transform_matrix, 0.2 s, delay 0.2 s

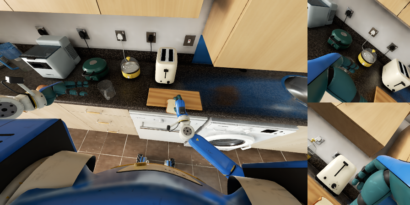R 524 -81 98, 82 14 -55, 54 10 84, 54, tips 15 -12 123, 21 57 125, 4 57 125. L 391 353 298, 44 -82 -36, -76 -56 34, 96, tips 15 12 123, 21 -106 124, 4 -106 125. Base. Head 7 55. Camera 124 11 637, 56 7 -83, 12 -99 0
right matrix: -0.173 0.541 0.823 0.524 0.985 0.095 0.144 -0.081 0.000 0.836 -0.549 0.098; gripper: 0.054; thumb: 0.015 -0.012 0.123; index: 0.021 0.057 0.125; middle: 0.004 0.057 0.125
left matrix: 0.481 -0.757 0.443 0.391 -0.120 -0.557 -0.822 0.353 0.869 0.342 -0.359 0.298; gripper: 0.096; thumb: 0.015 0.012 0.123; index: 0.021 -0.106 0.124; middle: 0.004 -0.106 0.125
base: 0.000 0.000 0.000
head: 0.125 0.969

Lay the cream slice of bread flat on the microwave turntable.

right matrix: -0.173 0.538 0.825 0.465 0.985 0.095 0.145 -0.082 0.000 0.838 -0.546 0.096
left matrix: 0.479 -0.757 0.444 0.390 -0.121 -0.558 -0.821 0.352 0.869 0.340 -0.359 0.298
